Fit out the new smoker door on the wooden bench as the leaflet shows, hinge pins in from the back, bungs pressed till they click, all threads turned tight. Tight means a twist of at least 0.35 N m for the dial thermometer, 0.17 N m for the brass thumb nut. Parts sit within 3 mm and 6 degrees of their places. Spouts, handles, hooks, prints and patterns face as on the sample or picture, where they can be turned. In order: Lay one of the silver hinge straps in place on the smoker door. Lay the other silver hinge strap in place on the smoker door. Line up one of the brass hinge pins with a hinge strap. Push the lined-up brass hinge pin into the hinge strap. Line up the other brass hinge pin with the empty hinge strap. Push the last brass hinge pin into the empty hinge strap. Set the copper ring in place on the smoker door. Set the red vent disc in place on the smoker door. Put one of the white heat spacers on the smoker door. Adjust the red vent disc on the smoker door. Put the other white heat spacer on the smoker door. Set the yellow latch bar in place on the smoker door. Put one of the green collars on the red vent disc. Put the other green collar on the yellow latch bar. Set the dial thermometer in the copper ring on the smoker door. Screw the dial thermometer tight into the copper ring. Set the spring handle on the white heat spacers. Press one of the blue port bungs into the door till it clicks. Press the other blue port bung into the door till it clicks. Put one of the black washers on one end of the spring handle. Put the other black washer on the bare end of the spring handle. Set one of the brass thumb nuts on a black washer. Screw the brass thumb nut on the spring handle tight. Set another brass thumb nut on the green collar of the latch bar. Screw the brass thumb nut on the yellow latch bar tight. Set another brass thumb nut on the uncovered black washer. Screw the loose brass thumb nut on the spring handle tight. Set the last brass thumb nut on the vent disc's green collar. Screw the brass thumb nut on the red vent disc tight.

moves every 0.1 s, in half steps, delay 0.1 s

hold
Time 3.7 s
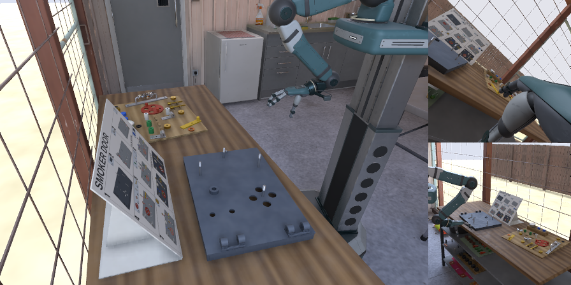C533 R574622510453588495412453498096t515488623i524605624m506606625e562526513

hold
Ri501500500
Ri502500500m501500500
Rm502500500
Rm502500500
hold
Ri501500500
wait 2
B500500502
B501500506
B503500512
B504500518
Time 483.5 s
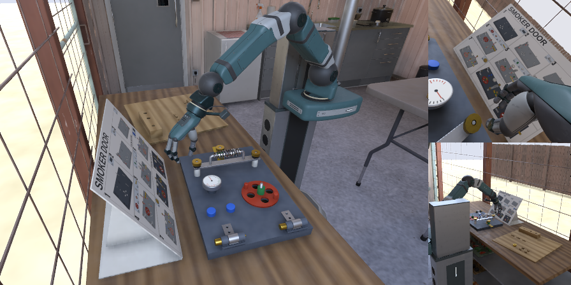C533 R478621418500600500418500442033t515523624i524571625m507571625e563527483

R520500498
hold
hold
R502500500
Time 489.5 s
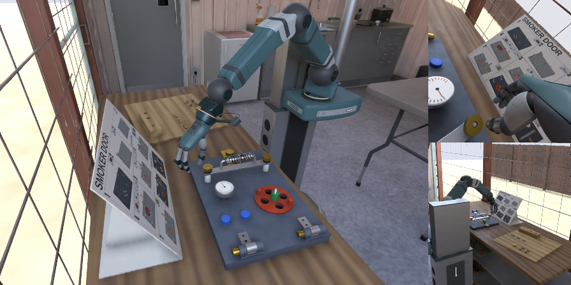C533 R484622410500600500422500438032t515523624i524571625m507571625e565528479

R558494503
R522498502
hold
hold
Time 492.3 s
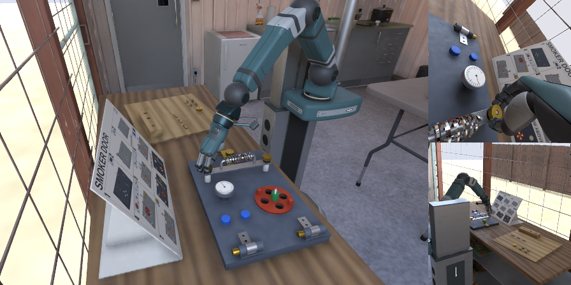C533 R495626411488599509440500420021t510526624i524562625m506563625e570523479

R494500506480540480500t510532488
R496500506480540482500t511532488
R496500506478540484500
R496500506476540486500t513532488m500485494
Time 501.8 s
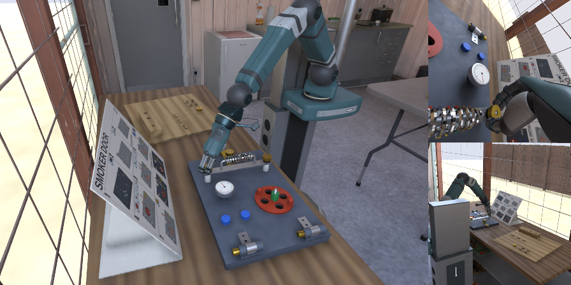C533 R495625410474596513455500410026t516523625i523564626m507564626e571523479

Rt500513497i499495498m499493497
Rt502525493i498490496m499487495
Rt503532489i498486494m499483493
Rt502524493i499489496m499487495
Rt501522493
Rm499488494
R500500500498504498500
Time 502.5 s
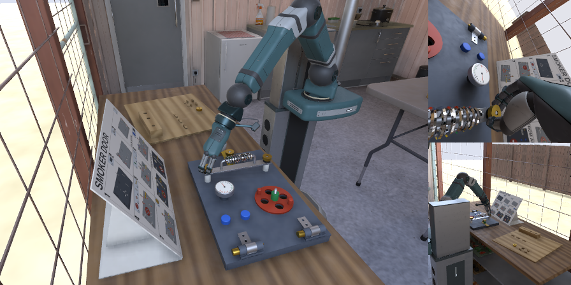C533 R495626410474596513455500411021t516526624i524561625m506562626e571523479

R498500500492518488500
R496498502486532478500
R494498504484540476500
R494498504480542476500t505526492i497490496m499486494
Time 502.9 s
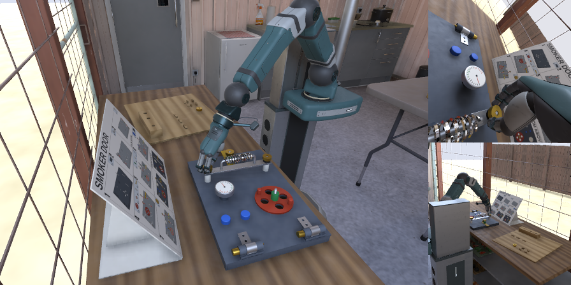C533 R495626410490599508438500422021t512526624i524560625m507563625e570523479

R494498506480542480500t507529490i497489495m498484493
R494500508478542480500t510532488i497488495m498482492
R494500508476542482500t512532488m498481492
R496500510474542484500t514532489
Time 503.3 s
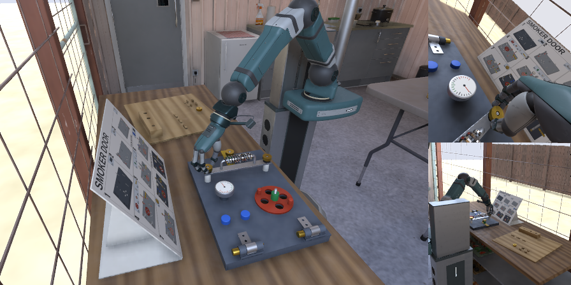C533 R495626410505600492417500445020t507527623i524559624m506564625e569523480

R496500510472542486500t516531489
R496500510474538488500t518530489i497488495m499480491
R498500508482524492500t520531489i497486495
hold
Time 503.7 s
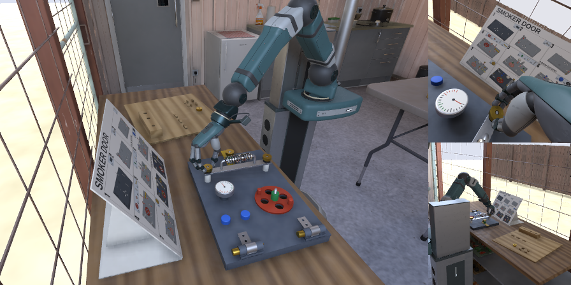C533 R494625411509596474406500466019t506528623i524560625m507564625e569522482

Rt521530488i497485494
hold
R500500500500500500500t522530488
Rt523530488
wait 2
Rt520527491i497486494m498483492
R500500502t509511498i499494498m499492497
Rt500499500i500501500m500501500
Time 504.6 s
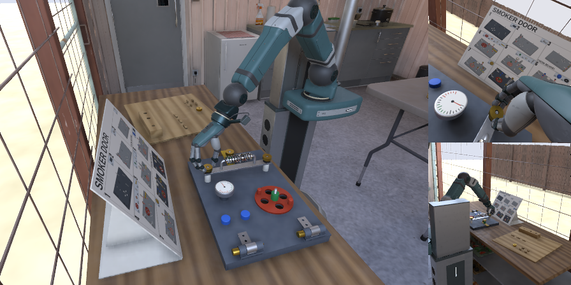C533 R494625411509596473405500468020t506528623i524561625m506564626e570522482

Rt500497500i500503500m501502500
R500502502500502498500t501495500i500505500m501504500
Rt505495501i500507500m500504500
R498500502t507497501i500506500m499504499
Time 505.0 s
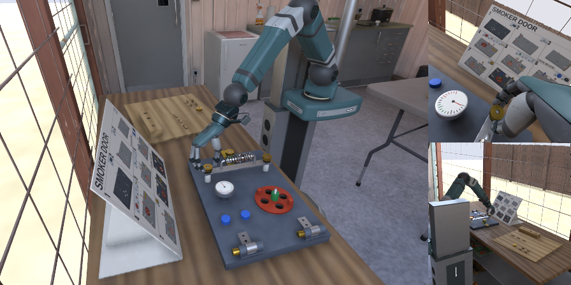C533 R495626411510596473405501468030t507523623i524566625m507569626e570522482

Rt507500501i500503500m499502499
R498498500t505502501m499500500
Rm500499500
R500490500t502501500
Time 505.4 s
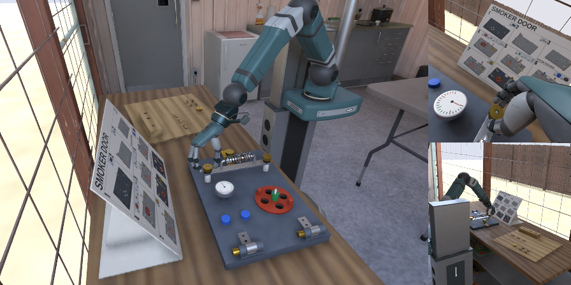C533 R494626411510596473405501469032t514523624i524570625m506570625e569522482

R500474500
R504456506500498502500t501488500i500512500m500512500
R510442516502494506500t500476500i500524500m500524500
R521444538506490510500t501473500i500529500m500531500
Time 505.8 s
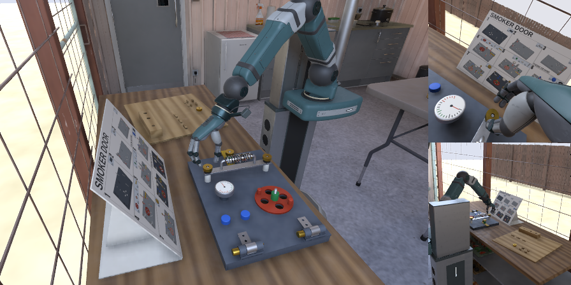C533 R495617413508596473406498467053t515513625i524581626m507581626e573518486

R535464569508488514500t500479500
R541482587510488518500t500487499
R542494593510488518500i500504499
R544502593512490516500
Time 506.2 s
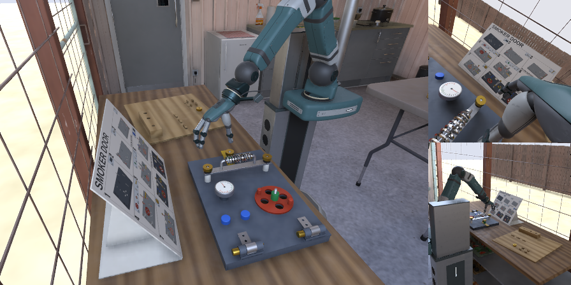C533 R503611430497598480410489458096t515491624i524601625m507603625e584508496

R542506595512490516500
R542512595512494514500
R540520593510498510500
R537526587508502508500
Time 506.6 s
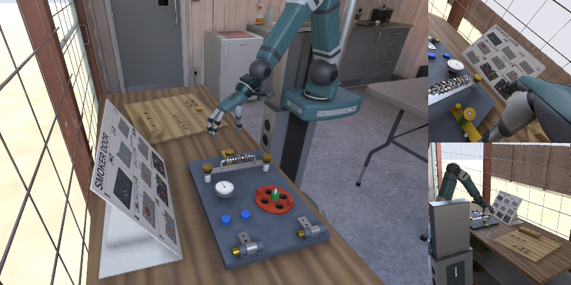C533 R511613448488598486413483453096t515490624i524603625m507603625e591503504

R533530579504506506500
R525528562502508502500
R515520542502506500500
R508512522
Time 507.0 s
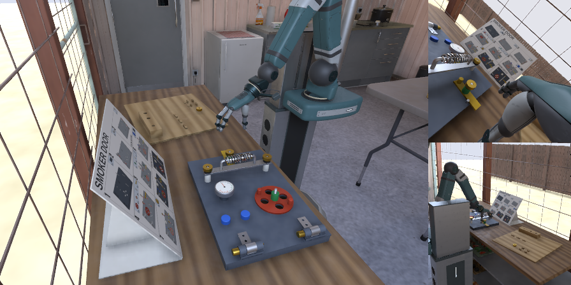C533 R518619464484598489412481456096t515490624i524603625m507603625e595501509

hold
R500502504
hold
hold
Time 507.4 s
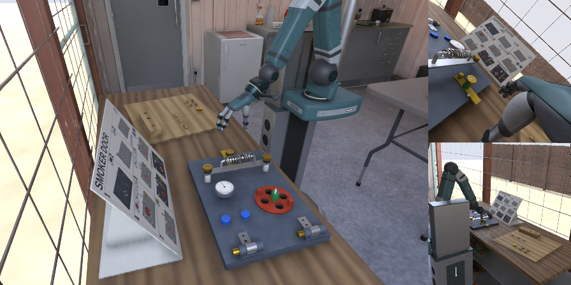C533 R518620466483598490412481457096t515490624i524603625m507603625e595501509

hold
hold
R498500500
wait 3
B497500500
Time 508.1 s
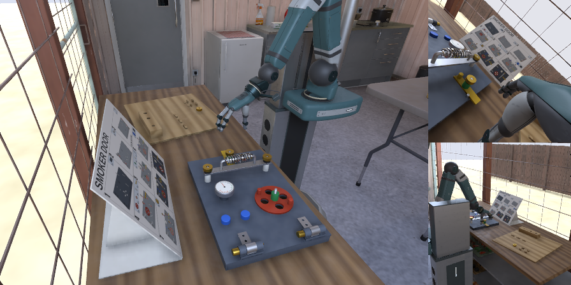C533 R518620466483598490412481457096t515490624i524603625m507603625e595501509

B490500500
B480500500
B470500500
B460500500
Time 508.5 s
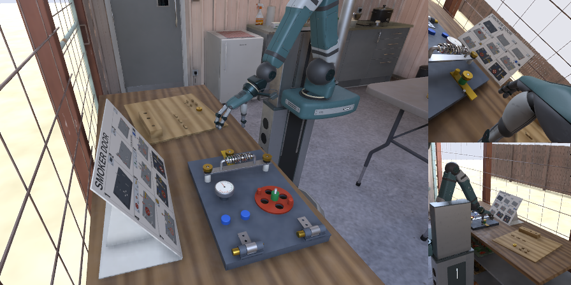C533 R516620471483598490412481457096t515490624i524603625m507603625e593501513

B452500500
B445500500
B440500500
B436500500
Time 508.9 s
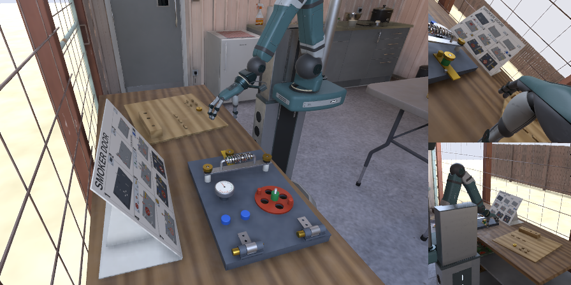C533 R509620493483598490412481457096t515490624i524603625m507603625e587501533

B434500499
B434500499
B436500500
B439500500
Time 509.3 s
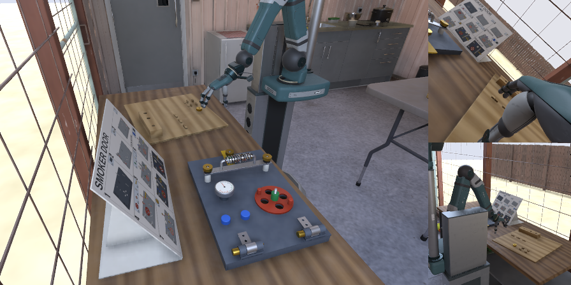C533 R500620520483598490412481457096t515490624i524603625m507603625e578501560

B444500500
B451500500
B458500500
B467500500
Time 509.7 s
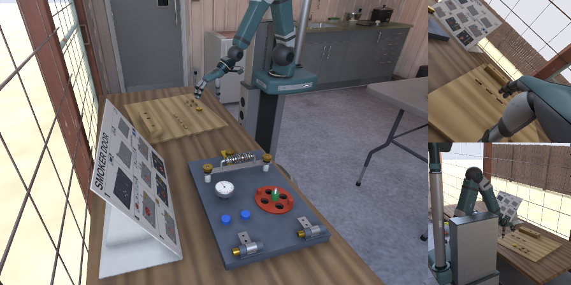C533 R493620543484598490412481457096t515490624i524603625m507603625e571501584

B477500500
B488500500
hold
hold
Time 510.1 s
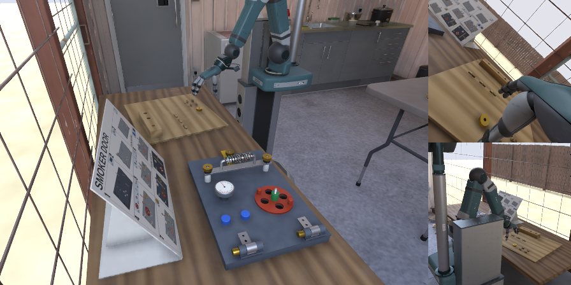C533 R491620551484598490412481457096t515490624i524603625m507603625e567501595

hold
hold
R498518502500500500500
R498540500
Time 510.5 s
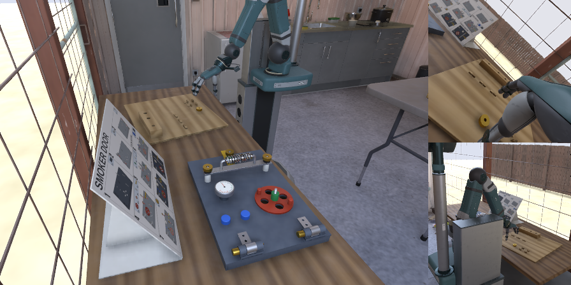C533 R491621551483598490412481457096t515490624i524603625m507603625e567501594

R496562502
R494572502502500500500
R494564502
R494548500
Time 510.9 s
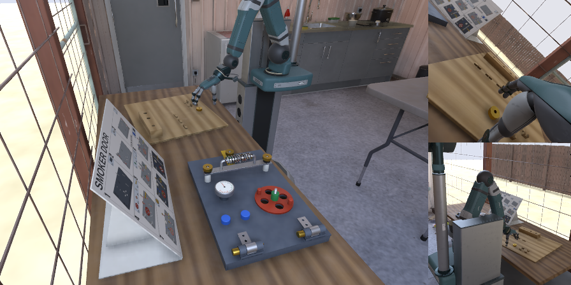C533 R490634551484598491412482457096t515490624i524603625m507603625e555506589

R492532498
R490520496
R486510494
R482504494
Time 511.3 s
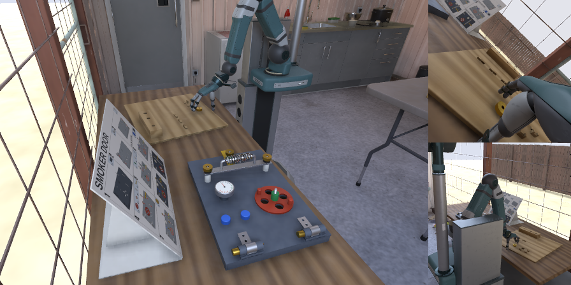C533 R488641551484598491412481457096t515490624i524603625m507603625e547511585

R482500494
R478498492500500502500
R462500487502500502500t500505502
R446500483t500506502
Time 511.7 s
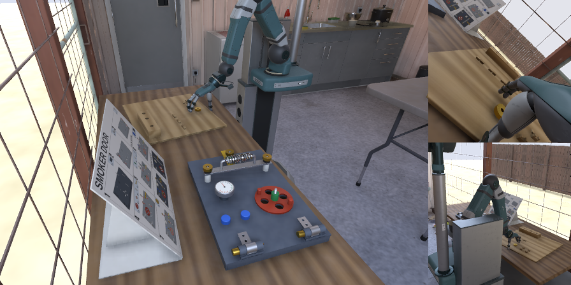C533 R483641549483598492412481457096t515486623i524603625m507603625e545513584

R436500481502500502500t500507502
R434500481t499508502
R444500483502500502500t499507502
R458500487
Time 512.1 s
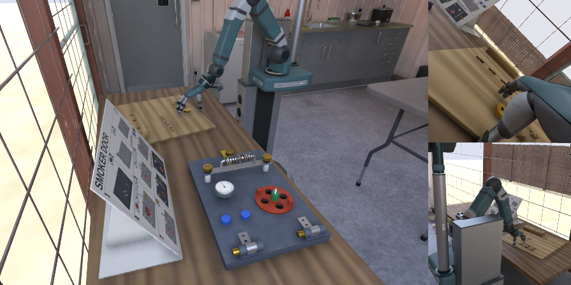C533 R470641545483598493412482456096t516490624i524603625m507603625e540516582

R472498492
R480500494
R488500496
hold
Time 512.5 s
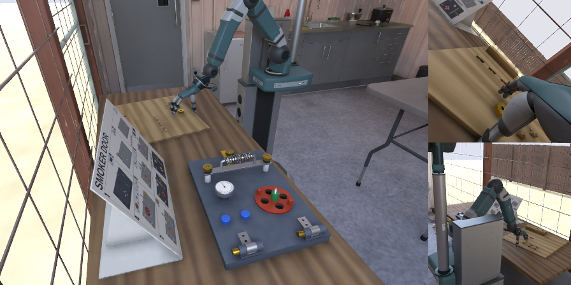C533 R464641543482598494412482456096t515491624i524603625m507603625e538519581

hold
hold
R510494504t500501501i500486501m500488500
R518484508t500501500
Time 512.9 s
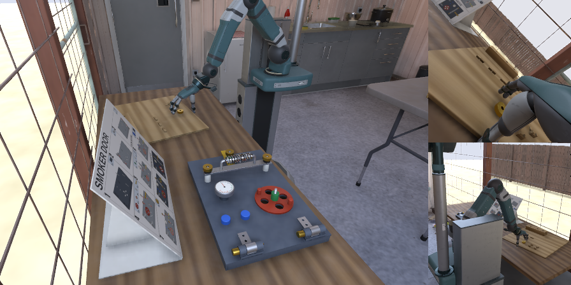C533 R464641543482598494412481456096t515492624i524603625m507603625e537519581

R514460508t500499500m500489500
R506436504t500510501i499501500m500499500
R502416502t500504500i500499500m500498500
R502404500t500509500
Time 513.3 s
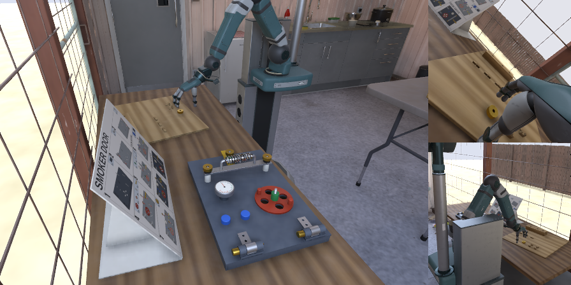C533 R466627545482598494412481456078t515499625i524591626m507592625e548511586

R502408500t500502501i500498500m500495500
R500422500t501517501i499491500m500489499
R498444500t500500499i500500499m499500500
R498466500t500499499i500501500m500502500
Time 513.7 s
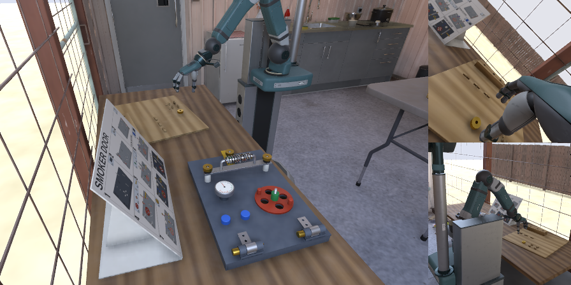C533 R466611545482598494412481456062t516508627i523585626m506584625e557505591

R500484500t500504500i500497500m500498500
Rt500499499i500502500m500503500
Rt500499499m500503500
hold
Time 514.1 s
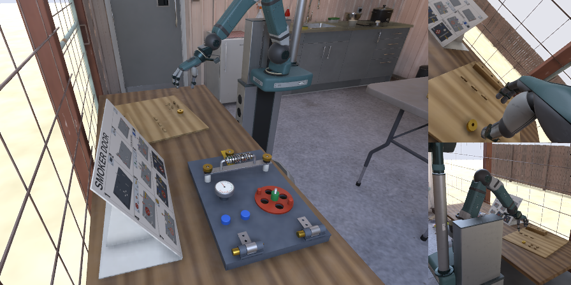C533 R466608545482598494412481456064t515507625i524586626m506587625e560504592

R498502500t500502499i500494500m500493500
R496510500500500498500t500510500i500488500m500488500
R490520502502502494500t500511500i500488500m500488500
R480542502504504486500t500511500i500490500
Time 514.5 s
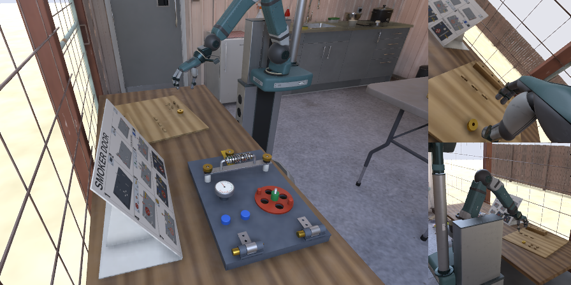C533 R466611545484599495411483457051t515512625i524578626m506578625e558505591

R472560500506504482500t500509500i500495500m500495500
R470564499506504482500t500501500i500498500m500498500
R476554502504506484500t501511498i499493499m500492498
R484538504502504490500t500504499i500497499m500498499
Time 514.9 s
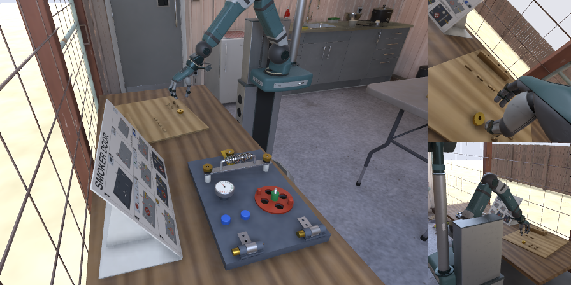C533 R460624545498600499408497460037t516520624i524572625m506573625e546512586

R490522502502502494500t501514497i499493498m500493498
R496510500t499497501i501503501m500502501
hold
hold
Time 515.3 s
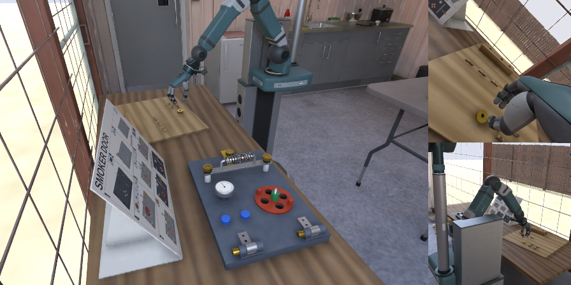C533 R459627545501600500408501461028t516526624i524570625m506570624e543514586

Ri500501500
R500502500
R500516498
R502534496
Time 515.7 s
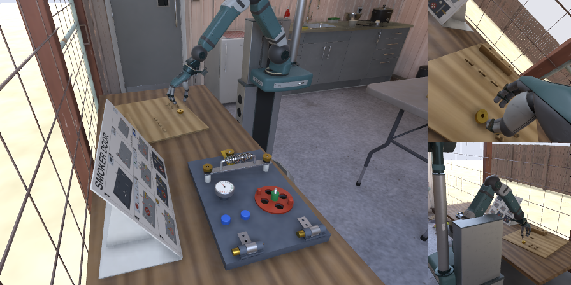C533 R459628545500600500408500460035t515522625i524572625m506572625e542514585

R502550494500498500500
R502556494
R502544496
R500526498
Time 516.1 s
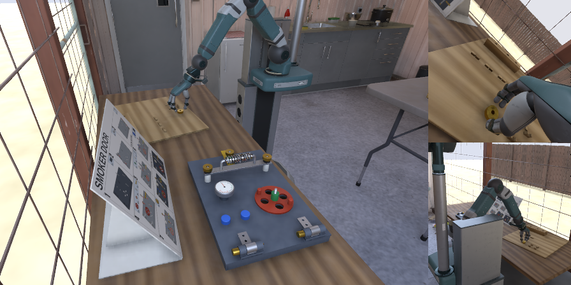C533 R459638544500600500408500460035t515522625i524572625m506572625e538518583

R500512500
hold
hold
Rt500506500i500495500m500496500
hold
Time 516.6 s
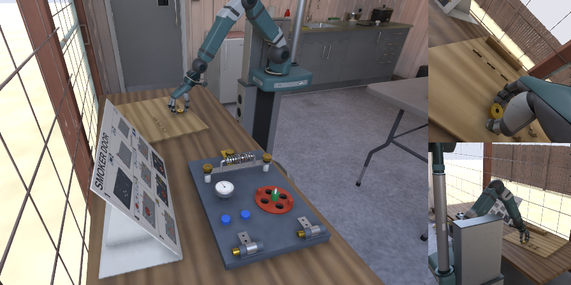C533 R459640544500600500408500460035t515522625i524572625m506572625e536520582

Rt500506500i500495500m500495500
Rt500505500i500494500m500496500
Rt500500499i500499500m500495500
Rt500503499i500498499m500499499
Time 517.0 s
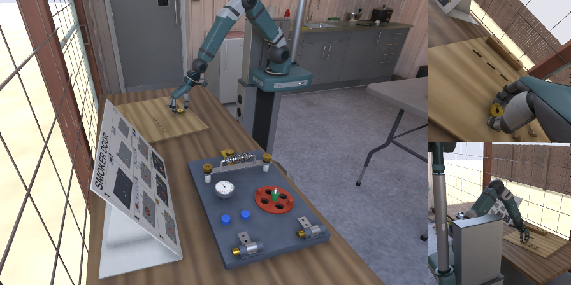C533 R459640544500600500408500460025t515527625i524567626m506567625e536520582

Rt501509498i499497499m500498499
Rt501514497i499495499m500497499
Ri499495499m500496499
Rt501512497i499493498m500494498
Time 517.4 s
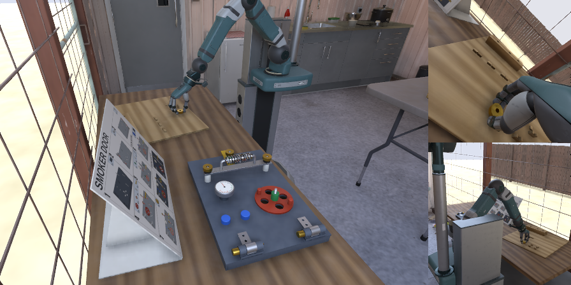C533 R459640544500600500408500460023t515529624i524566626m506567625e536520582

hold
hold
R502488500
R502474500
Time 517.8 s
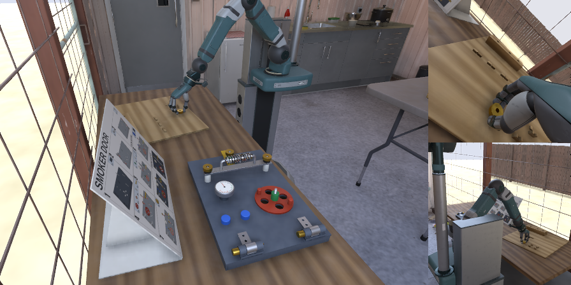C533 R459640544500600500408500460023t515528624i524566625m506567625e536520582

R504448496500498500500
R506424490
R512406482500496500500
R519404470500492500500
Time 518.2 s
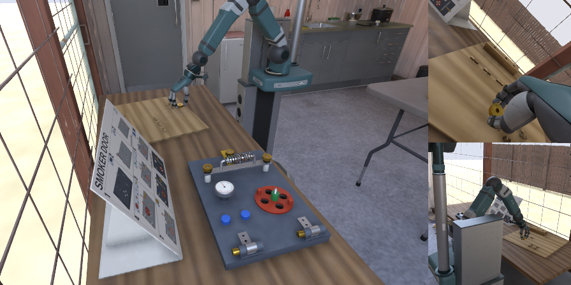C533 R461627543500600500409500459023t515528624i524566625m506567625e545512585

R533422449500488500500
R545446429500484500500
R554472413500480500500
R558492407500478500500
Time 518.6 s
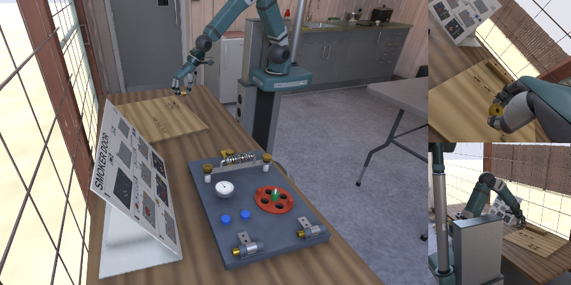C533 R467613533500600500413500451023t515528624i524566625m506567625e553508585

R560500405500478500500
R562502403500478498500
R562500403500478500500
R562500403500478500500
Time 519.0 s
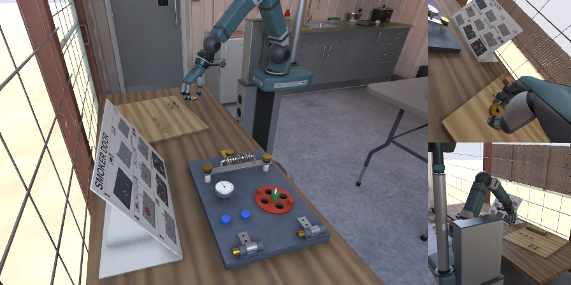C533 R479612513500600500422500437023t515528624i524566625m506567625e556509579

R564500403498480500500
R564500403498480500500
R562500405500480500500
R562500405500480500500
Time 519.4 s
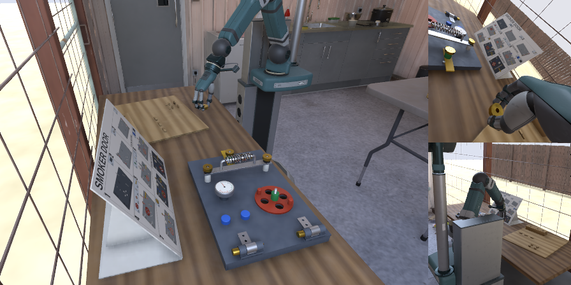C533 R492612492500600500434500425023t515528624i524566625m506567625e558511571

R562500405500482500500
R564500405498482500500
R564500405498482500500
R562500405500482500500
